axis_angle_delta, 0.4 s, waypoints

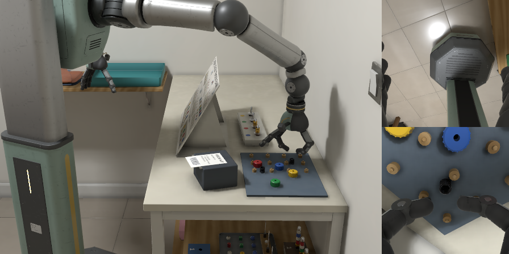R 272 -742 52, 0 0 -100, 17 98 0, 24, tips 0 -22 129, 23 103 129, 0 20 131, -23 102 129. L 453 171 112, 0 0 -100, 0 -100 0, 126, tips 0 76 145, 23 -74 147, 0 -74 147, -23 -74 147. Base. Camera -1171 -1075 721, 83 41 -37, 44 -90 -1

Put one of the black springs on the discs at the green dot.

right position: 0.0 0.1 -2.9; rotation: 0.22 0.79 0.57 0.1; gripper: 2.3; thumb: 0.0 0.0 0.0; index: 0.0 0.0 0.0; middle: 0.0 0.0 0.0; ring: 0.0 0.0 0.0
left position: 0.1 0.0 0.0
base: 0.0 0.0 0.0
